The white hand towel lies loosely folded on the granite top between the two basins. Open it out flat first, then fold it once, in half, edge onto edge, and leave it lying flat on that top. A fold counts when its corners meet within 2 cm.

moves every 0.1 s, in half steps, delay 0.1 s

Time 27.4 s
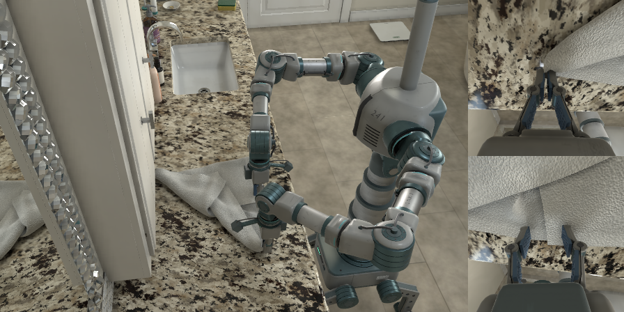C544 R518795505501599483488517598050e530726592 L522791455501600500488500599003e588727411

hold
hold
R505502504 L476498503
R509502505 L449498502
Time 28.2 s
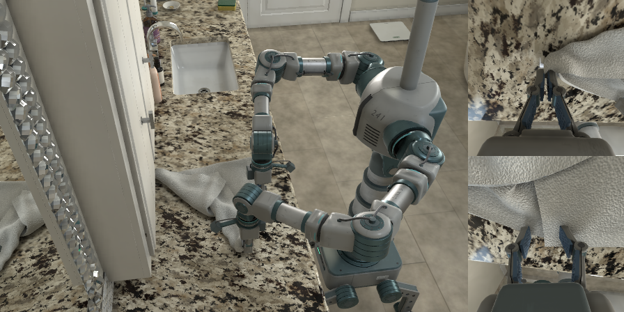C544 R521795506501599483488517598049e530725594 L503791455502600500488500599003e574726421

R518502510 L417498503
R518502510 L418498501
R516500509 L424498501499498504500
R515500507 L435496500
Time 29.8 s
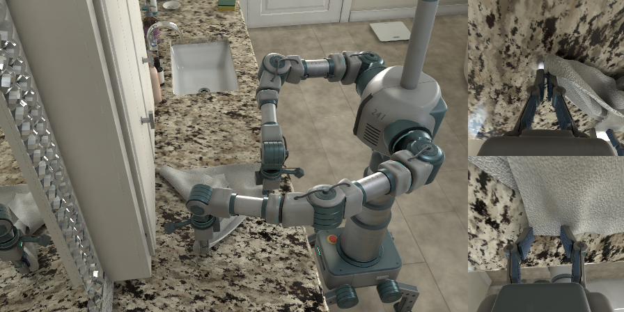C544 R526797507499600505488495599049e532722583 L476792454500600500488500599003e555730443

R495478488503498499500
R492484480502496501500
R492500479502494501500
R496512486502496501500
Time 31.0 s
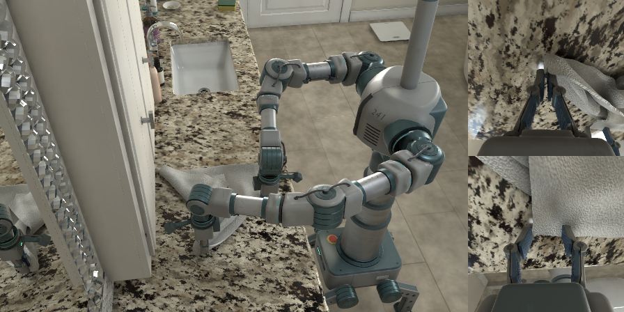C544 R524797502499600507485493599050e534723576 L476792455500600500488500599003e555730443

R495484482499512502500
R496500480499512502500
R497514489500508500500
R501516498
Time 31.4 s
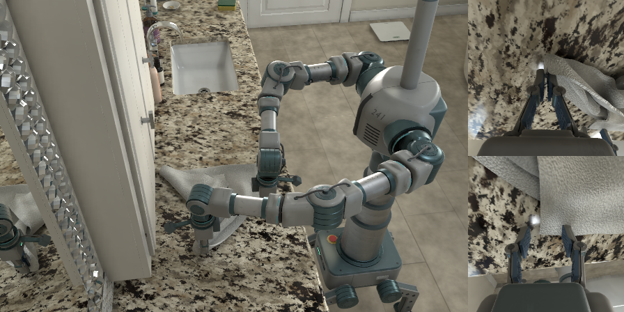C544 R523797498500600507493493599050e535724572 L476792455500600500488500599003e555730443

R501508503
hold
hold
hold
R501504503500500500460
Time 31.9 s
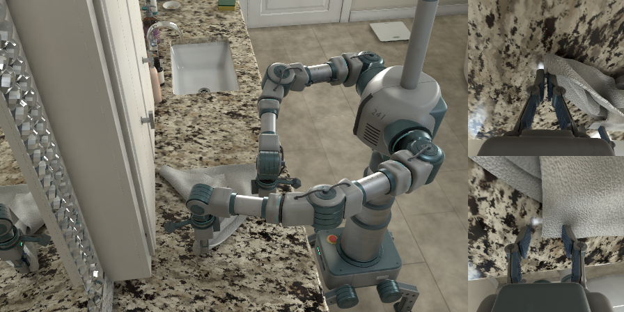C544 R522797498499600507493493600050e535725572 L476792455500600500488500599003e555730443

R501504503500500500460
R501504504502500501460
R502506507502500501464
hold
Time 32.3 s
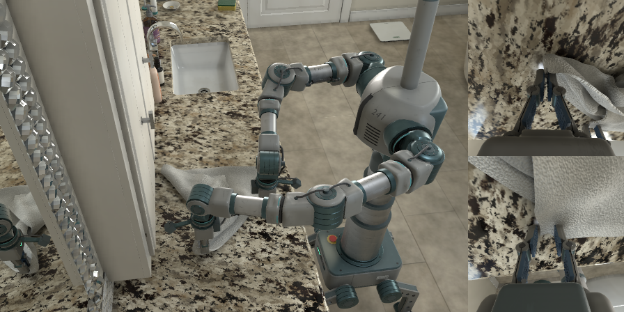C544 R522797498499600507493493600007e535725572 L476792455500600500488500599003e555730443

R503502503498498499500 L506494502
R504478514492494499500 L520482502
R505450525488492498500 L537466502
R505430537489492501500 L551450504
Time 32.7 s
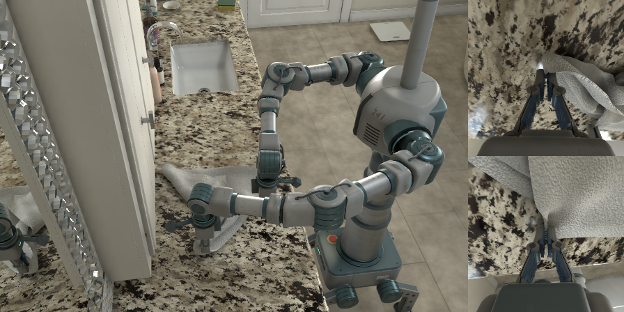C544 R522794500499600504491496600003e534722578 L478790455500600500488500599003e559728438

R506428546494496504500e496454551 L557442506
R504434547498498508500e501454549 L555444505e531472464
R501446542e502466539 L547452505
R502468526499500502500 L527468502
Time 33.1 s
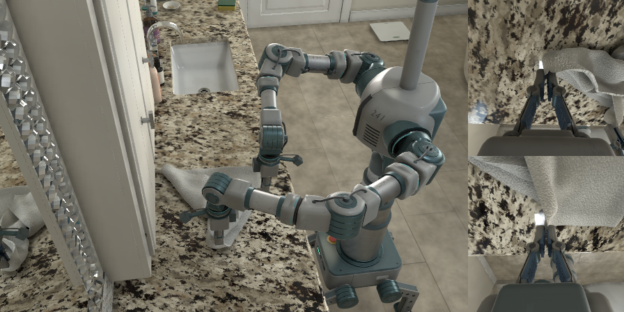C544 R523780509495600499488500599003e533712589 L489779455500600500488500599003e567721429

R501488511
L503498503
hold
hold
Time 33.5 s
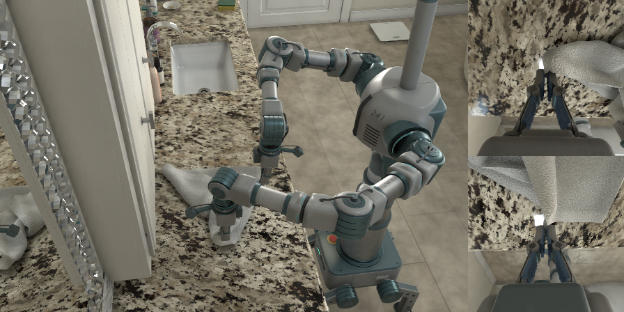C544 R523778511495600499488500599003e533711590 L491777455501600500488500599003e567721429

hold
hold
L503496503
hold
hold
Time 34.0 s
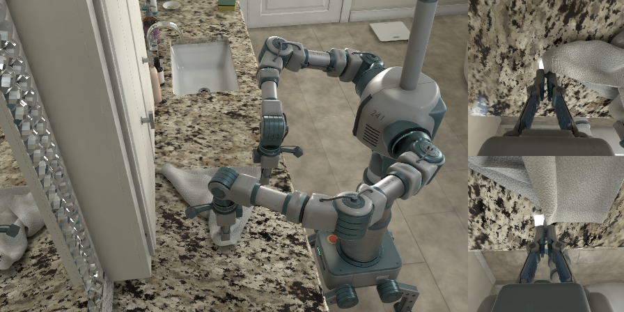C544 R523778511495600499488500599003e533711590 L491777455500600500488500599003e567721429

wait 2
R504468527499514504500 L510468501501486504500
R502440551496528507500 L519438500502472507500
R504422564494534506500 L525420502501466509500
R506422567494534506500 L524420504501466509500
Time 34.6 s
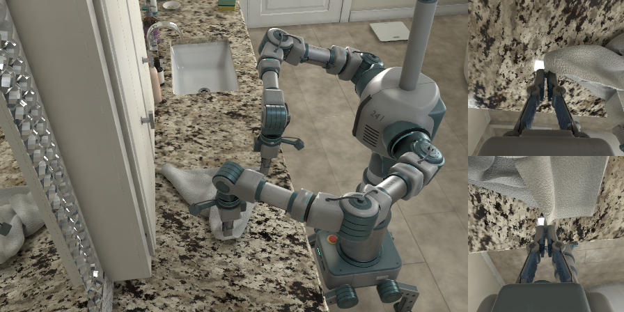C544 R523768519490599498504503600003e535704600 L494767455496600500472498596003e571716426

R504422566496536507500 L521422499501464509500
R502424566496536505500 L521424499502464507500
R502424566496536505500 L526424498502464507500
R504426566496536507500e532460557 L532426500503466509500e525468489
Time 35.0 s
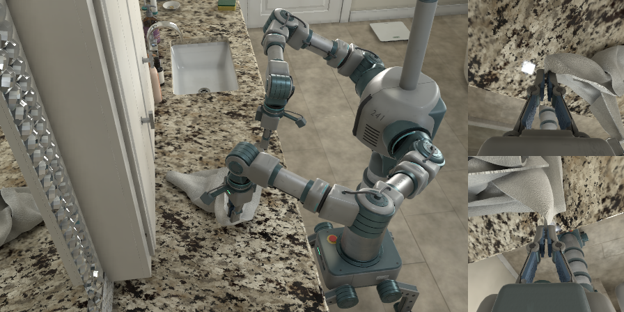C544 R523752533485599497530508595003e540695615 L498751455489599499448495585003e577710423

R506428571495534509500e537462562 L538428500503468509500
R508426578493530508500e538472571 L542426501505470510500
R510428585491528508500e542482579 L547428503507472511500
R511430590491526508500e546486580 L554430503507474511500
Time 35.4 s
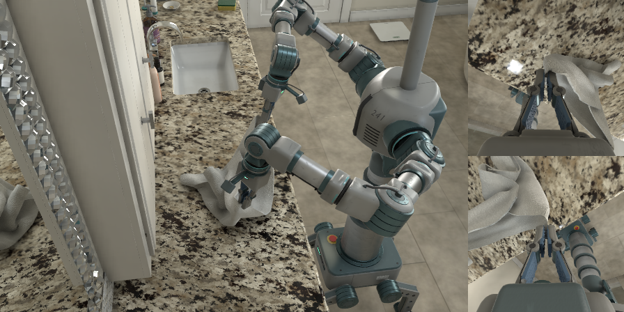C544 R524737549478597495550516585003e549688631 L507736454481598500431487571003e586704419

R513432590491526508500e548492579 L558432502507474511500
R513432588491526508500e550496573 L558430502507474511500
R511434590491528508500e551502569 L561432501508474509500
R511432590491528508500e550506565 L561432501507474511500
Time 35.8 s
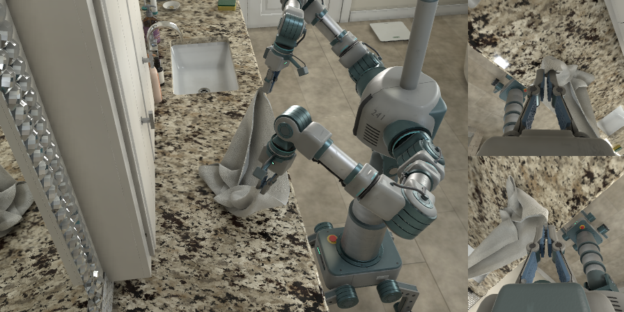C544 R526723568471595493564525572003e561687648 L519722454473596500420477555003e596702415

R511432590491526508500e550508560 L558432502507474511500
R513432590491526510500e550510554 L560434503509474511500
R511432590491526510500e547514549 L560434503509474511500
R511432590491526508500e545514542 L558434502507474511500
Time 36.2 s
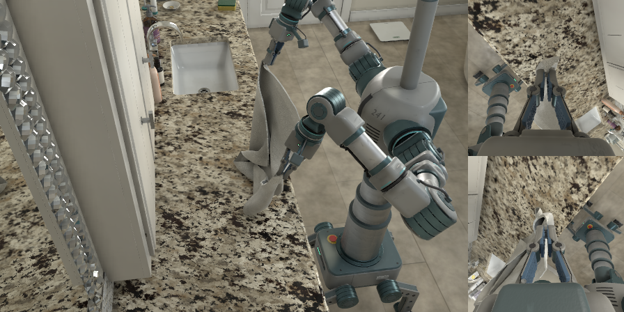C544 R528709587463593492575535556003e572690661 L532708454464593500413467537003e605699412

R511432590491528508500e541512536 L558432502507474511500
R513434590491528508500e538512531 L561434501507472511500
R522440587491528510500e540514532 L568444503509472511500
R537450579489530509500 L577454504509470511500
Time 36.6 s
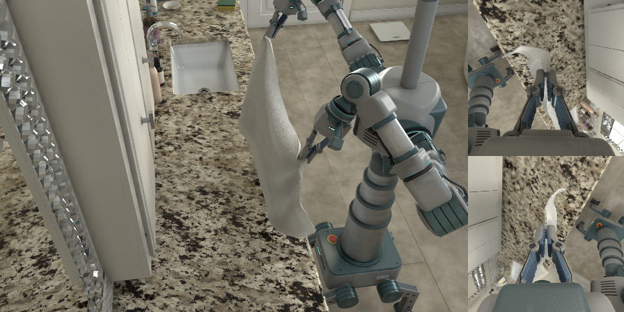C544 R531696606456590493582543538003e581693669 L544695455456590497411457517003e612696412

R559470563487532506500 L589470506512468508500
R578494546487534500500 L599490507514468502500
R589514531486534498500 L604512504517468499500
R594528522484534497500e541534528 L602530504517466499500e552528483
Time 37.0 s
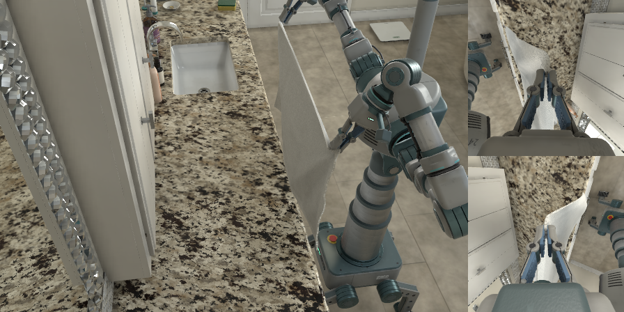C544 R546694617452588493587548512003e590699676 L564692457453588496412452491003e621698409

R586544515485534495500e541538528 L587546503515466499500e548534482
R568560511485534493500 L569560501516466497500
R540578507486532491500 L540578498516468495500
R513592504486532491500e500564519 L514592496516468495500e507564479
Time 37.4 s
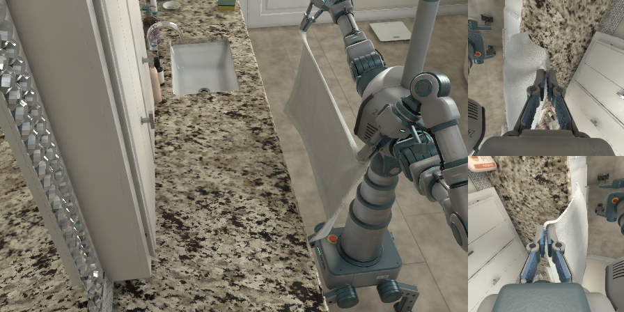C544 R561706619453588493588545485003e597710682 L579705458454589495418455464003e629708405

R489600501486532491500e495566515 L489600494516466495500
R471602499486534491500e498562512 L471602493516466495500
R455596496487532494500 L454594492514468496500
R441586495487530496500 L440586489513470498500
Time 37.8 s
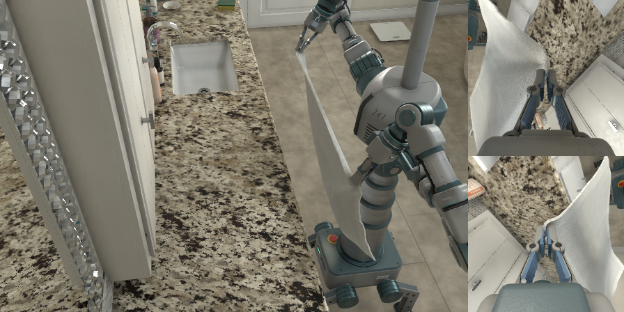C544 R555728618457590494584537459003e597723685 L574727457458591495428464440003e630720402

R427576493488528498500 L426576489512472502500
R418570492489528501500 L418568488511472504500
R415566491489528503500 L416566487511472504500
R414566493487528502500 L414566487513472504500
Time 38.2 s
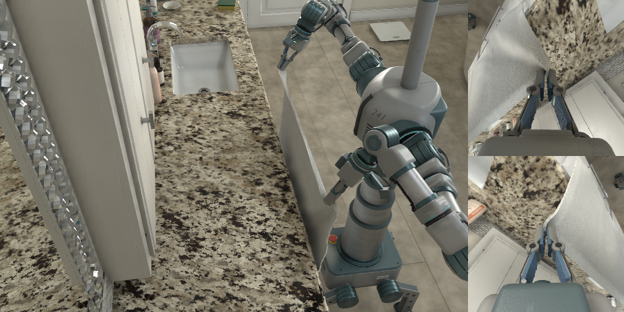C544 R538744616458590494573530439003e594726684 L557743455458591495443470423003e627723401

R415564491487528500500 L414564487513474504500
R415564491489528501500 L413564489511474504500
R415566491489528501500e457490484 L413566489511472504500e454492506
R412566492487528502500e456490481 L413566489511472504500e451490507
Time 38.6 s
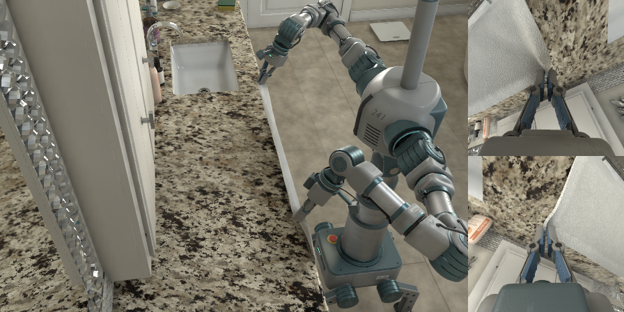C544 R519758614458590494559523423003e586725682 L538757453458591496461478411003e618723402

R412564492489528503500 L415564489511474504500e448490511
R415564491489526503500 L413564489511474504500e441498512
R411560490489526503500 L410562486513474506500e441502514
R406554491488524505500 L408556487512476508500
